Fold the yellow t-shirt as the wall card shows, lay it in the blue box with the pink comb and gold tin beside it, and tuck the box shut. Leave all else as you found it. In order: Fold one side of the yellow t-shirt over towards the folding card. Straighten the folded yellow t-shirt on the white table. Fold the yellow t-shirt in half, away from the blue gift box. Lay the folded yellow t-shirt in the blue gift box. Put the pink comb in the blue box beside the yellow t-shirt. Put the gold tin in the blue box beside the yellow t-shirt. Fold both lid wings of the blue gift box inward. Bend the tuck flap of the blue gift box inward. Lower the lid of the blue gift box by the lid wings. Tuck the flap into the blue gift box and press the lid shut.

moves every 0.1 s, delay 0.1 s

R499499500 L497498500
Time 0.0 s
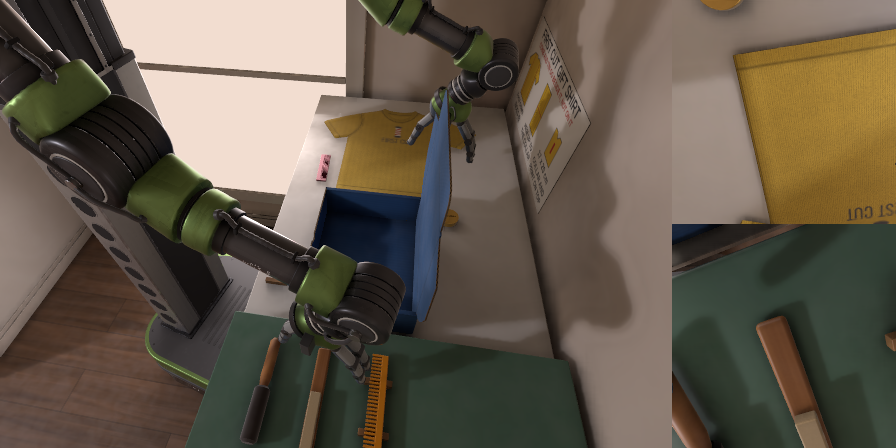C550 R495657315500600500592500461126t500425646i512574647m488574647e436569339 L564649441500600500408500539126t500575645i512426647m488426647e506548447

L498496503499501498500
L497492507498502496500
L495488512497502494500
L495486514497503492500
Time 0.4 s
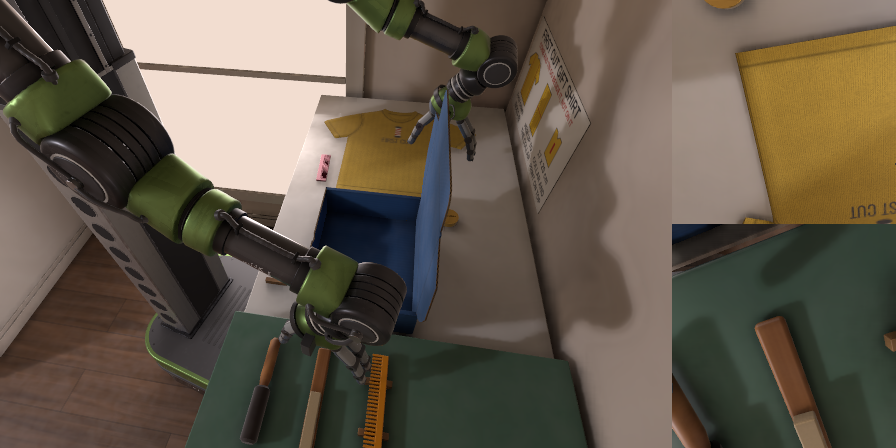C550 R495657315500600500592500461126t500425646i512574647m488574647e436569339 L564648443503600498409504541126t500575645i512426647m488426647e499557449

L495484515497503491500
L496481519496505489500
L494476524494506486500
L490473522493507483500
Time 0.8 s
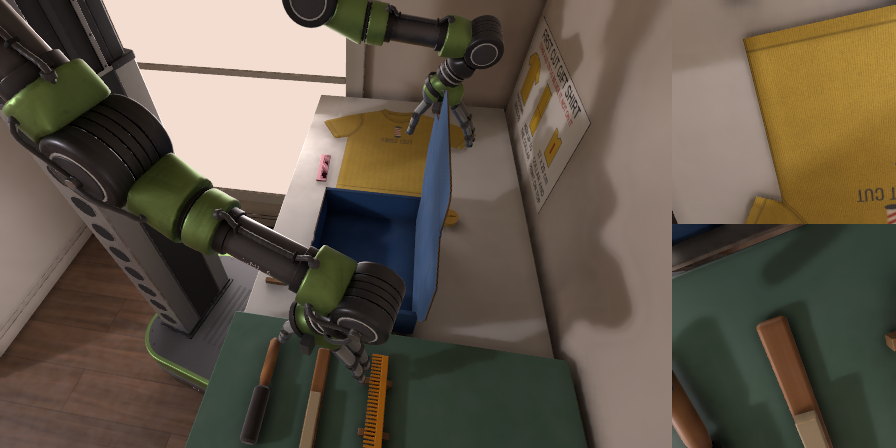C550 R495657315500600500592500461126t500425646i512574647m488574647e437569339 L563642449515599493412517545126t500575645i512426647m488426647e485568454

L485472516493507482500
L481473510493507482500
L480473508493507482500
L480474507493507482500
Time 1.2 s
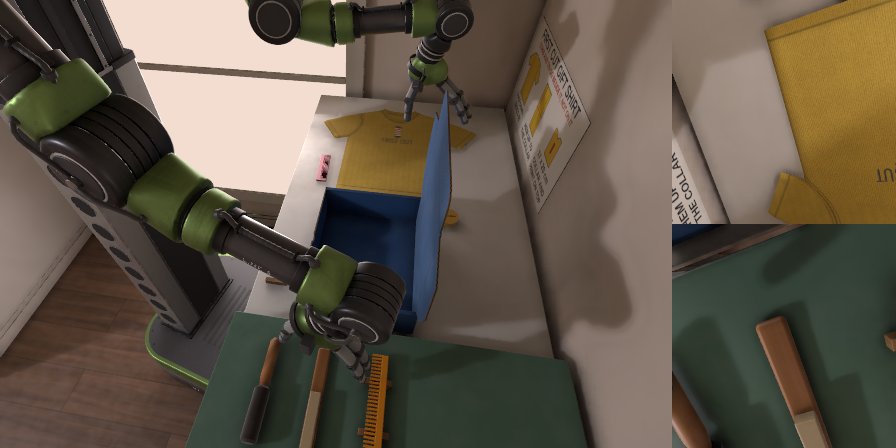C550 R495657315500600500592500461126t500425646i512574647m488574647e437569339 L558632453535592483422538549126t500575645i512426647m488426647e466577458

L481474508493507482500
L481474508493508482500
L481474508493508482500
L481474507493508482500
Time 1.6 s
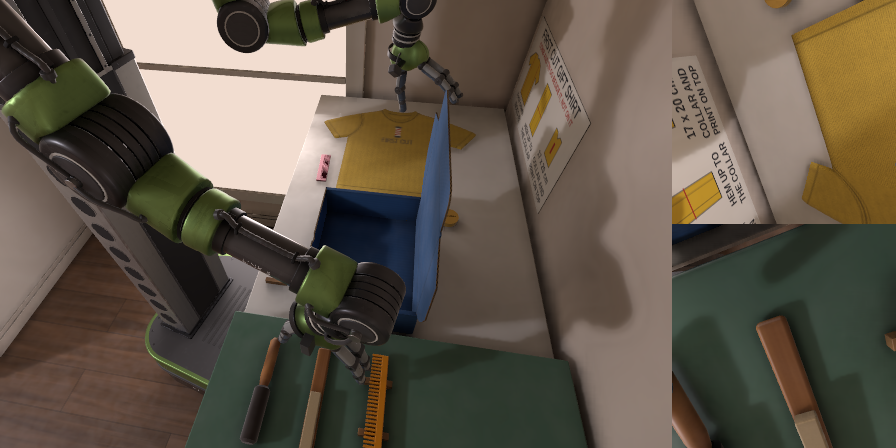C550 R495657315500600500592500461126t500425646i512574647m488574647e437569339 L552624456551582472437557552126t500575645i512426647m488426647e449581459

L481474507492507482500
L481474507492507482500
L481474508492507482500
L481475508493507482500
